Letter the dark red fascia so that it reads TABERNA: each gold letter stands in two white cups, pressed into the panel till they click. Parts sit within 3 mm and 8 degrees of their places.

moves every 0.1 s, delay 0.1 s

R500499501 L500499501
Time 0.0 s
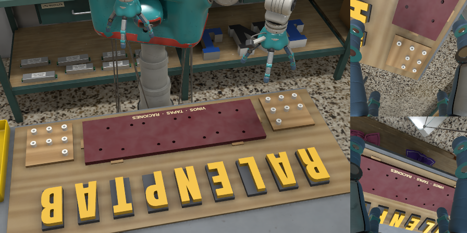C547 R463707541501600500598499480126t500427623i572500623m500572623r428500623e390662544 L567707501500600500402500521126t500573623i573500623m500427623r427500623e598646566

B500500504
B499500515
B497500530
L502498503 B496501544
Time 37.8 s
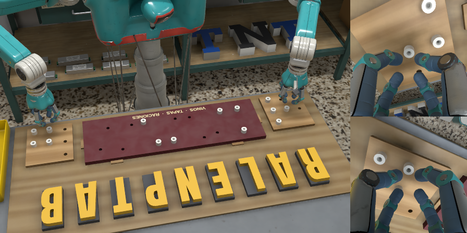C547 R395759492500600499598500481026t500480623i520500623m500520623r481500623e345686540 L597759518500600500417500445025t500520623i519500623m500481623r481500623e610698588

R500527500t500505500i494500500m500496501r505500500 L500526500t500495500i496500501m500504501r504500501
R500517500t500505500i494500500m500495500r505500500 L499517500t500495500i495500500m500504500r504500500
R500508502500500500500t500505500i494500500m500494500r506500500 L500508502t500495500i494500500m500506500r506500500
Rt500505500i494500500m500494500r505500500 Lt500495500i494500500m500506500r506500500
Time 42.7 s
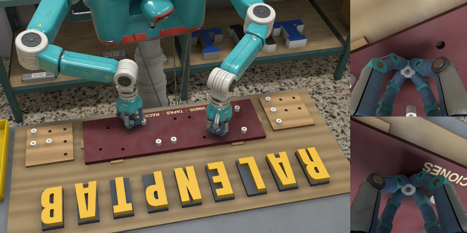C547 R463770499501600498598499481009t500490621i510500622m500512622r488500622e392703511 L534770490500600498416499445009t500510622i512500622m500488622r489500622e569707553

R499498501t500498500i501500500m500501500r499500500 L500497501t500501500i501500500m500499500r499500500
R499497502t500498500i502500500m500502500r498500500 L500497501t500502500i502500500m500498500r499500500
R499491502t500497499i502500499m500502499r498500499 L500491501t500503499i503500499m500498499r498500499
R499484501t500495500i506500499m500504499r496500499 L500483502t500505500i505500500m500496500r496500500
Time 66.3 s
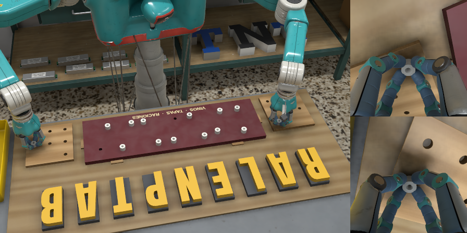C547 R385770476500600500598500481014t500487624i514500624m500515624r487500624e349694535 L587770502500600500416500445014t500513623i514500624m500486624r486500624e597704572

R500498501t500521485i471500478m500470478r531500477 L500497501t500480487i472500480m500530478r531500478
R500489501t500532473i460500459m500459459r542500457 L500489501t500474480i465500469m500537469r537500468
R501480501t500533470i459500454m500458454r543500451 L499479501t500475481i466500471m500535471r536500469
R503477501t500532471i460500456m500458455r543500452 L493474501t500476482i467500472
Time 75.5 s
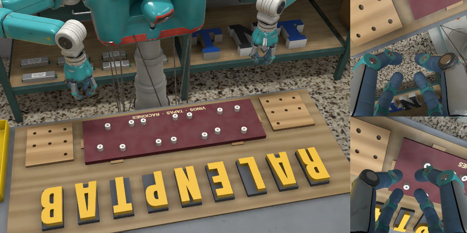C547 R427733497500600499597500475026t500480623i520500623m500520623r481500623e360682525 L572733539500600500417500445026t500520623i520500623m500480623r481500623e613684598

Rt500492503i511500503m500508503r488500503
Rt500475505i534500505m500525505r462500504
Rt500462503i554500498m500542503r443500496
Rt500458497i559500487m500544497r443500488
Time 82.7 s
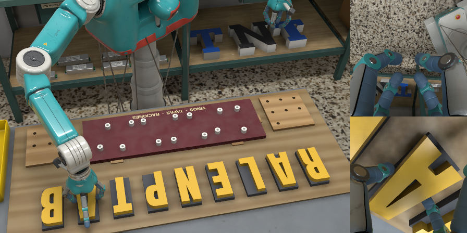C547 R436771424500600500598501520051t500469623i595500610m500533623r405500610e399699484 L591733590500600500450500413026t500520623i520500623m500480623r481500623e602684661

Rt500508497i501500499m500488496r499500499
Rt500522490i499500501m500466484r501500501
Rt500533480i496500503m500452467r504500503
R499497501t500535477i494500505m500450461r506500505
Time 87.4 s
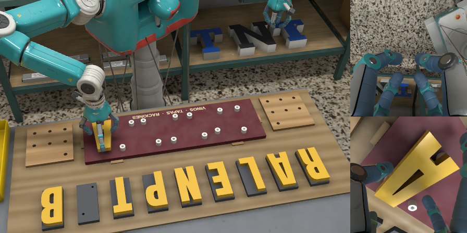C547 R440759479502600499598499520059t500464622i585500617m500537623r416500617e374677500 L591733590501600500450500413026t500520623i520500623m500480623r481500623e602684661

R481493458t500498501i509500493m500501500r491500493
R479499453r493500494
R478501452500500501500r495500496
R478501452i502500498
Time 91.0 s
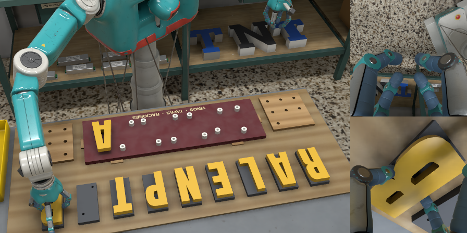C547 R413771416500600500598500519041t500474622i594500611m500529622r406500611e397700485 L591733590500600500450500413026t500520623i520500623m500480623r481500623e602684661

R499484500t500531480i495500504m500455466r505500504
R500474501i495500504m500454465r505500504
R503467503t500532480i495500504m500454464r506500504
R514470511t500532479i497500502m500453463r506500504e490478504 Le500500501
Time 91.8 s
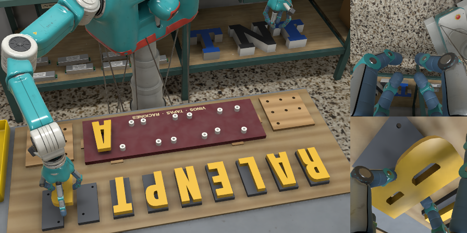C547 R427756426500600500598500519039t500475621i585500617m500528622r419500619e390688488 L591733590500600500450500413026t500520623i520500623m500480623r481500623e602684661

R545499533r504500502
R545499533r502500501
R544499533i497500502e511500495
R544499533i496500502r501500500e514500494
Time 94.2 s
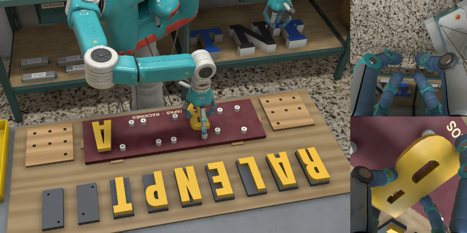C547 R519757495500600500598500520039t500475621i575500622m500528622r425500622e447698484 L592733590500600500450500413026t500520623i520500623m500480623r481500623e602684661

R499514500504500498500 L499498500
R500508500
R500506501
R499506501
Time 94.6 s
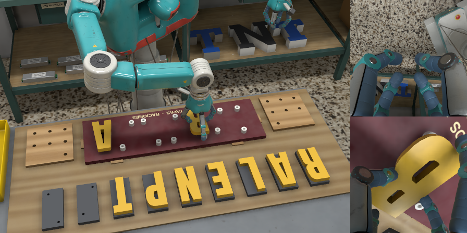C547 R519763495502600505598497520039t500475621i575500622m500528622r425500622e446702484 L592733590500600500450500413026t500520623i520500623m500480623r481500623e602684661

R499507501
R499507501
R499503501
hold
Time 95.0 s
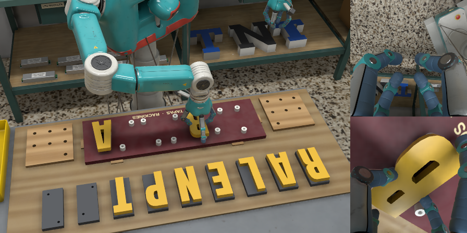C547 R519766496502600505598497520039t500475621i575500622m500528622r425500622e446703484 L591733590501600500450500413026t500520623i520500623m500480623r481500623e602684661

hold
R499500500t500526486m500460474
R499498500t500509496m500484494
Rt500499500m500500501
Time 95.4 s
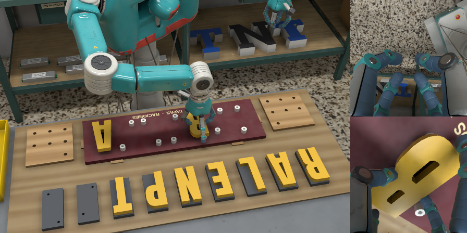C547 R519766496502600505598497520040t500475621i575500622m500528622r425500622e446703484 L591733590500600500450500413026t500520623i520500623m500480623r481500623e602684661

Rt500498500m500502500
Rt500497500m500503500
R499497501t500497500m500503500
R499489501t500494501i510500495m500505500r490500495e501491499
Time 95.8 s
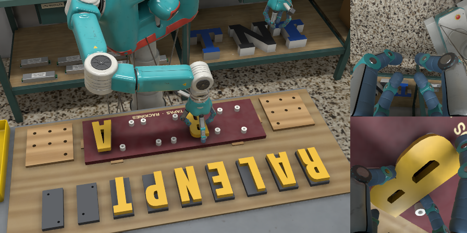C547 R519766495502600505598497520046t500472622i575500622m500532623r425500622e446703484 L591733590500600500450500413026t500520623i520500623m500480623r481500623e602684661

R499480500t500501501i521500487m500497500r479500487
R494476494
R487477486499500501500m500494501
R478485476t500504500i505500496m500496500
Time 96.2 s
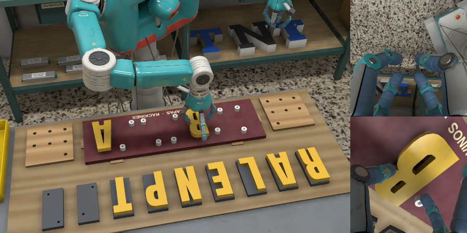C547 R517758493502600505598497520046t500471623i593500611m500530623r406500611e443697483 L592733590500600500450500413026t500520623i520500623m500480623r481500623e602684661

R470494467t500504500m500496500
R466499463t500506498m500489496
R466500463499500500500t500520490i498500502m500470484r502500502
R467501463t500504499i500500499m500494498r500500499
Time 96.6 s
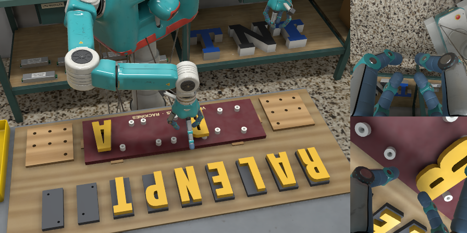C547 R505756479501600504598498520032t500477622i596500609m500522621r404500609e430696481 L591733590500600500450500413026t500520623i520500623m500480623r481500623e602684661

R467500463t500511496i498500502m500486494r502500501
R467500463t500489506i502500498m500515508r498500498e477496500
R467501463499500500500e481494500
R467501463m500514506r497500497
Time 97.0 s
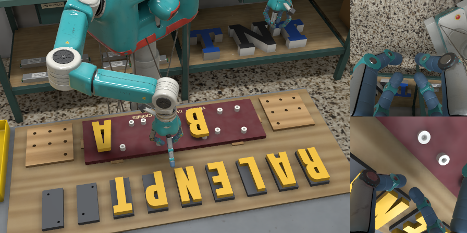C547 R490757461501600503598498520018t500483621i594500611m500514619r407500612e419694480 L591733590501600500450500413026t500520623i520500623m500480623r481500623e602684661

R467500463499500501500r497500497
R466499463499501501500r497500497
R466500463r497500497
R467500463499500500500
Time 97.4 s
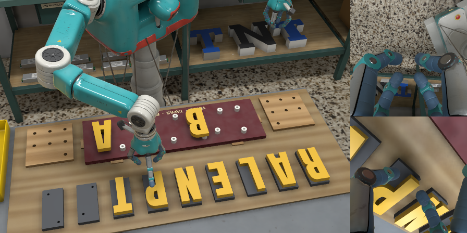C547 R476757444500600502598499519035t500476623i595500610m500524623r407500612e413694481 L591733590501600500450500413026t500520623i520500623m500480623r481500623e602684661

R468500464
R471501468498500500500
R476500474
R487499486
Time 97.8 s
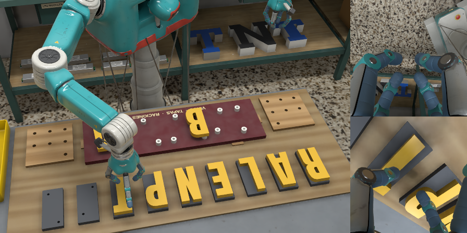C547 R463758429501600501598499520035t500476623i595500610m500524623r408500612e412696481 L591733590501600500450500413026t500520623i520500623m500480623r481500623e602684661

R496499497
hold
hold
R500515499500500501500e506505500
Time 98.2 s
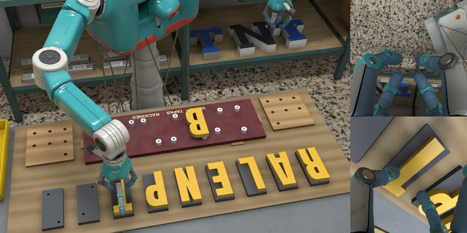C547 R461758427501600500598499520035t500476623i595500610m500524623r408500612e413696481 L591733590500600500450500413026t500520623i520500623m500480623r481500623e602684661

R500530499t500505500i502500498m500496500r496500496e508512500
R500529499m500495500
R499518500t500506500
R500507501t500506500m500495500
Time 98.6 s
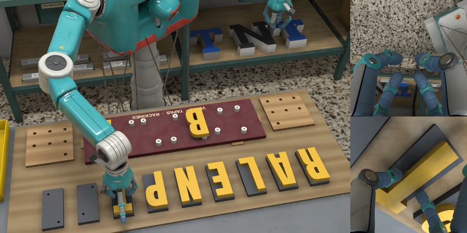C547 R461770426500600501598500520026t500481623i595500610m500520623r408500612e416701481 L591733589500600500450500413026t500520623i520500623m500480623r481500623e602684661

Rt500505500m500495500
Rt500506500m500495500
Rt500507497i501500499m500491496r496500497
Rt500521487i499500500m500471481r498500499
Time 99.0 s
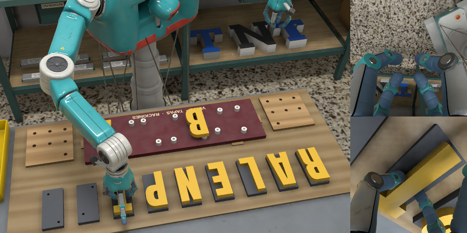C547 R461770426500600500598500520020t500485624i594500610m500518624r407500612e416701481 L591733590500600500450500413026t500520623i520500623m500480623r481500623e602684661

Rt500531474i497500503m500458461r501500501
Rt500533470i495500504m500456454r505500504
R499497501i495500504r506500505
R499489501t500531473i495500503r506500504
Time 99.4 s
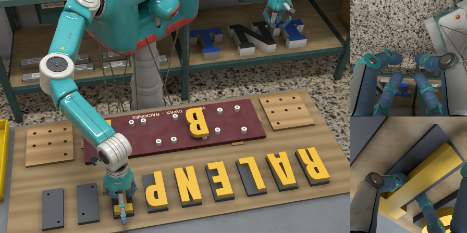C547 R461770426500600500598500520016t500488621i589500614m500517623r410500614e416701481 L591733590500600500450500413026t500520623i520500623m500480623r481500623e602684661

R500479501i496500503r505500503
R502471502i497500502r504500502
R506469505i496500503r505500503
R518474515i498500501r506500503
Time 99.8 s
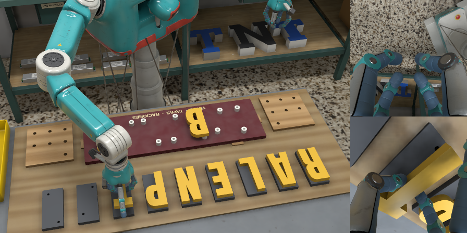C547 R462760427500600500598500520016t500488621i585500617m500517623r416500617e414696481 L591733590501600500450500413026t500520623i520500623m500480623r481500623e602684661

R531483525
R537492530t500530474r505500503
R540497532r505500502e514498499
R540499533e517499499
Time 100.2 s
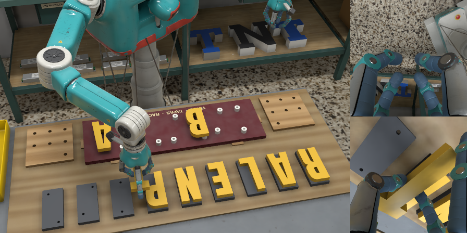C547 R478756439500600500598500520016t500488621i580500620m500517623r422500621e418694480 L591733590501600500450500413026t500520623i520500623m500480623r481500623e602684661

R540499533i504500497m500455453e521499499
R539499532
R539499532
R540499533
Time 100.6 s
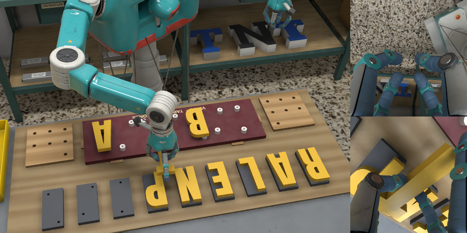C547 R495756454500600500598500520016t500488621i580500621m500517623r425500622e428695480 L591733590500600500450500413026t500520623i520500623m500480623r481500623e602684661

R540499533
R540498532
R540498532
R539499532e536500508
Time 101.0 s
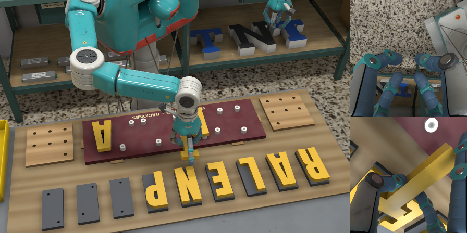C547 R513756468500600501598500520016t500488621i580500621m500517623r425500622e442697483 L591733590501600500450500413026t500520623i520500623m500480623r481500623e602684661

R539499532
R540498532
R540498532
R539500533499500500500
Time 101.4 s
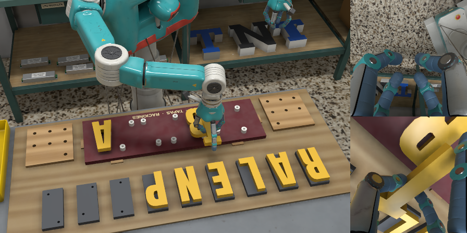C547 R531756483499600501598500520016t500488621i580500621m500517623r425500622e459698489 L592733590501600500450500413026t500520623i520500623m500480623r481500623e602684661

R540500532
R540499532
R539499532e537499531
R534499528t500530476m500455452
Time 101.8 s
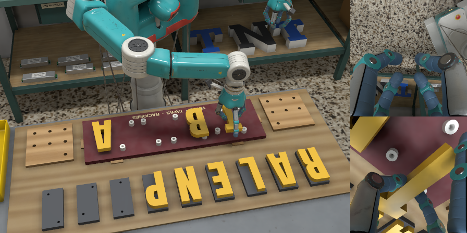C547 R548757497499600500598501519016t500488621i580500621m500517623r425500622e476698501 L592733590501600500450500413026t500520623i520500623m500480623r481500623e602684661

R528499523
R515500514
hold
hold
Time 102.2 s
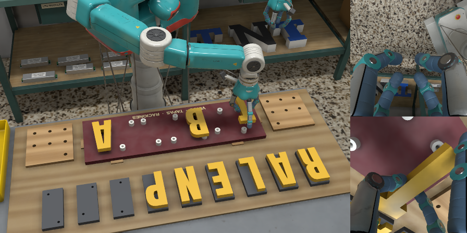C547 R556757503499600500598501520016t500488622i580500621m500517623r425500622e484698509 L592733590500600500450500413026t500520623i520500623m500480623r481500623e602684661

R499498500
hold
R500500501500500499500
R499508501500500497500
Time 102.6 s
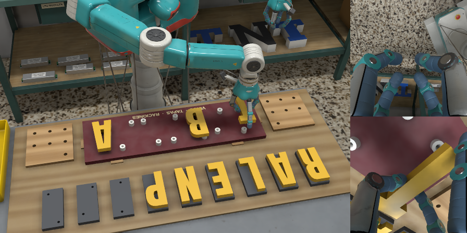C547 R556758503500600500598500520016t500488622i580500621m500517623r425500622e484699509 L592733590500600500450500413026t500520623i520500623m500480623r481500623e602684661

R498516502500500495500
R498515501
R498509500
R499506501
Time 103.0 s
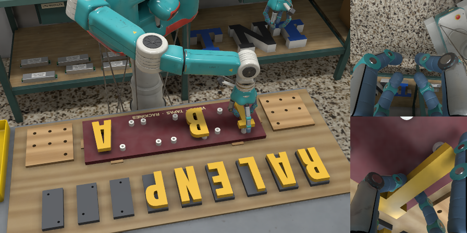C547 R556764503504600500598496520016t500488622i580500621m500517623r425500622e481702507 L591733589500600500450500413026t500520623i520500623m500480623r481500623e602684661

R499506501
R500506500
R500506501
R500503501
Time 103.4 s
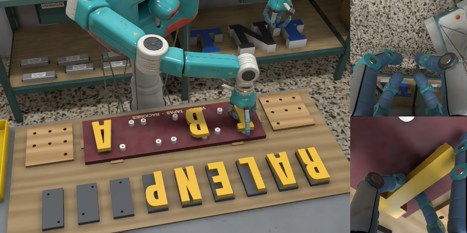C547 R556767504504600500598496519016t500487622i580500621m500517622r425500622e482704507 L591733590501600500450500413026t500520623i520500623m500480623r481500623e602684661

hold
hold
R500500501t500517489i502500499m500471480 L500499500500498500500
R500497501t500501500i501500500m500499500 L500499500500495500500
Rt500499500m500501500 L500499500500494500500
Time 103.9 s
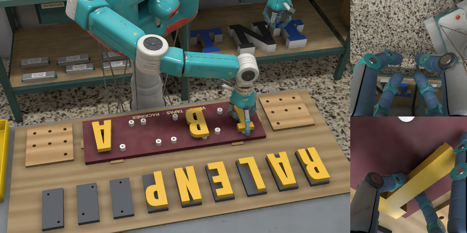C547 R556766504504600500598496519017t500487622i580500621m500517623r425500622e482704507 L591733590501600500452500412026t500520623i520500623m500480623r481500623e602684661

Rt500498500m500502500 L499499501500494500500
Rt500497499m500503499 L499499501500495500500
R500497500t500496499r499500499 L500499501500495500500
R500488500i502500499m500503500r496500498 L500499500500494500500
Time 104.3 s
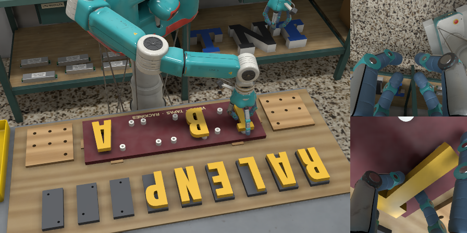C547 R556766504504600500598496520023t500483622i581500620m500520623r425500622e482704507 L592733590500600500460500408026t500520623i520500623m500480623r481500623e602684661

R499479501t500497500i507500495m500501500r491500496 L499499500500494500500
R496471500t500498501i508500495m500501501r486500492 L499499501500494500500
R491468499t500498501i510500492e490481488 L499499501500495500500
R477470496r490500493e478481477 L499499500500495500500
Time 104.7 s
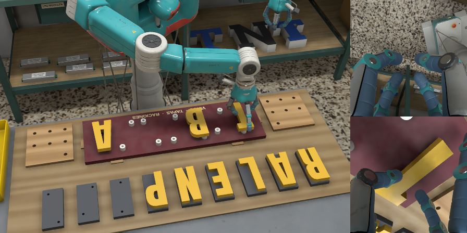C547 R555757503504600500598496520029t500479622i585500617m500522623r415500616e479698504 L592733589500600500469500405026t500520623i520500623m500480623r481500623e602684661

R462474493i507500495r493500495 L499498500499494500500
R453480491 L499498500499494500500
R450485490r496500497 L499499501500495500500
R449487490i504500496 L500499501500495500500
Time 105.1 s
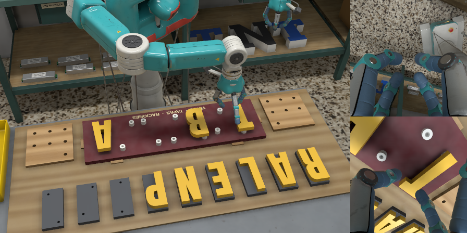C547 R538747500505600500598496520030t500479623i592500612m500522623r407500611e461693490 L592733589500600500477500403026t500520623i520500623m500480623r481500623e602684661

R449487490i504500496 L499499500500495500500
R449487491r499500499 L499499500500497500500
R450487491r499500499e453490487
R450487491501500501500e452488492 Le500499500
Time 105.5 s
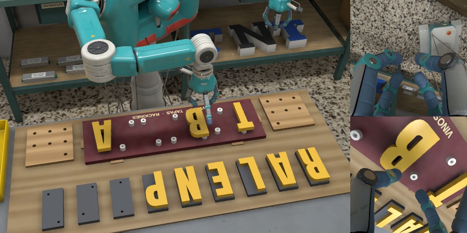C547 R516742495505600500598496520030t500479623i596500609m500522623r405500609e439689482 L592733589500600500483500402026t500520623i520500623m500480623r481500623e602684661

R450487491
R450488490
R451486490
R456488492
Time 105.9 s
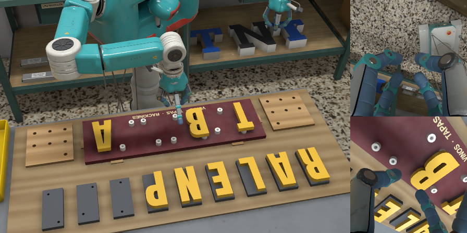C547 R494737490504600500598496519030t500479623i596500608m500522623r404500608e417685481 L592733589500600500482500402026t500520623i520500623m500480623r481500623e602684661

R465490493
R480494496
hold
R500499501
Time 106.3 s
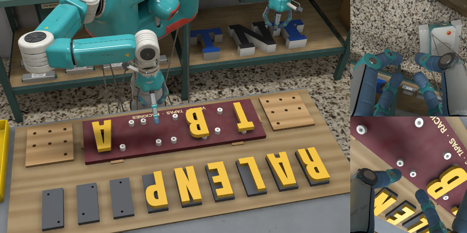C547 R482733487504600500598496520030t500479623i596500608m500522623r404500608e407682483 L591733589500600500482500402026t500520623i520500623m500480623r481500623e602684661

R500499501
Lr499500501
Lt500508503i511500503m500492503r489500503
Lt500525505i535500504m500475505r465500505
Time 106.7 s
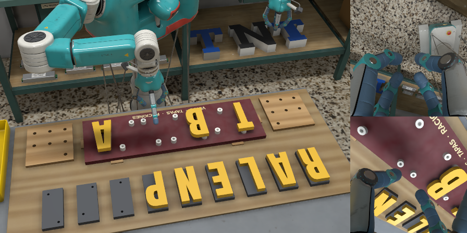C547 R482734487504600500598496520030t500479623i596500608m500522623r404500608e407683483 L592733589500600500482500402029t500521624i522500624m500479624r479500624e602684661

Lt500538503i554500498m500458502r446500498
Lt500542497i559500487m500456497r440500487
Lt500531495m500468495
hold
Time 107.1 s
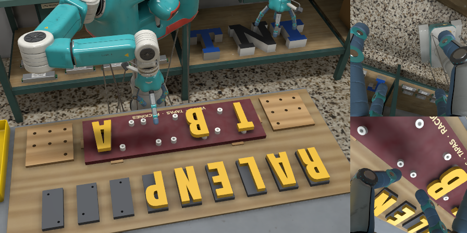C547 R482734487504600500598496520030t500479623i596500608m500522623r404500608e407683483 L592733589500600500482500402119t500567625i582500619m500434625r418500619e602684661

Lt500506498i511500493r490500493
Li509500493r493500494
Lr494500495
Lr495500496 B500500496
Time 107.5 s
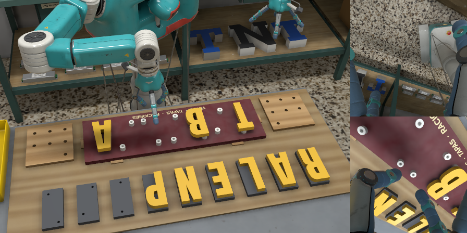C547 R482734487504600500598496520030t500479623i596500608m500522623r404500608e407683483 L592733589500600500482500402126t500572623i594500611m500428623r407500611e602684661

B499500489
Li502500498 B499500479
L498498501i502500498 B499499471
Li502500498 B498498464
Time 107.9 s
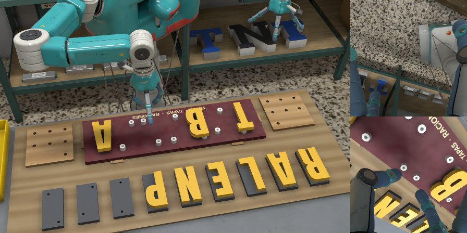C547 R475733487504600500599496514030t500479623i596500608m500522623r404500608e401682487 L590733584500600500477500403126t500573623i592500612m500428623r404500608e605684654

R499499500 Li504500496 B497497457
B498496450
R499499500 L499499499 B498495444
B497493439
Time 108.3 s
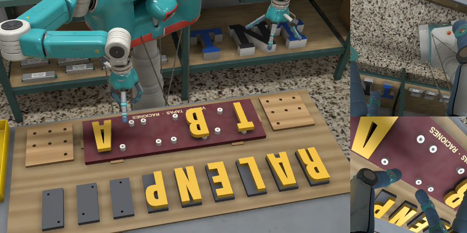C547 R458733489504600499600496500030t500479623i596500608m500522623r404500608e384682499 L585733568500600500464500407126t500573623i592500612m500428623r404500608e610684636

B496492433
B496489428
R499499500 B495487424
B494485422
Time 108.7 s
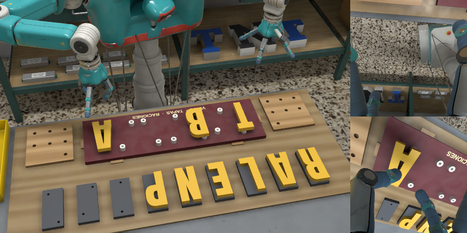C547 R433734495504600499598496479030t500479623i596500608m500522623r404500608e363682521 L574733545500600500445500416126t500573623i592500612m500428623r404500608e613684607

B493483420
B493480418
L499499499 B493477416
R499499500 B493474415
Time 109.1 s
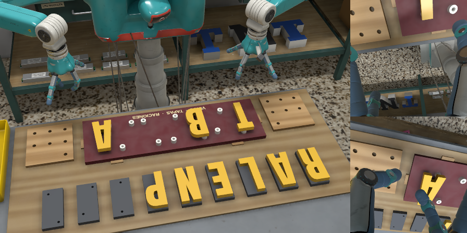C547 R407733508503600498590496457030t500479623i596500608m500522623r404500608e345682550 L557733524500600500427500432126t500573623i592500612m500428623r404500608e608684574

B493471417
B495469416
R500499500 B496466414
B498464419
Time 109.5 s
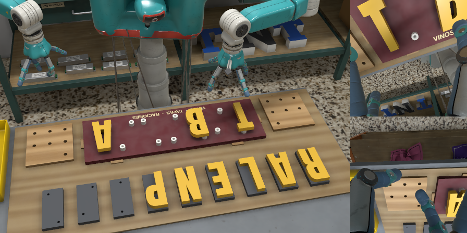C547 R387734527503600497578496438030t500479623i596500608m500522623r404500608e336682581 L536733509500600500414500450126t500573623i592500612m500428623r404500608e598684546

B500462420
B502459426
B503457446
L501499500 B503455461
